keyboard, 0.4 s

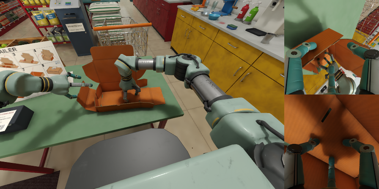R -83 531 434, 0 100 0, -96 0 -28, 66, tips 0 -44 146, 36 21 145, -33 19 145. L -319 405 397, 40 67 62, -50 -41 76, 91, tips 0 54 146, 46 -26 147, -47 -27 146. Base. Camera 548, 0 77 64, 100 0 0

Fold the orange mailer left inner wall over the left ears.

R> z6 L> a27 f3 w5 k11 q17 l28 x1
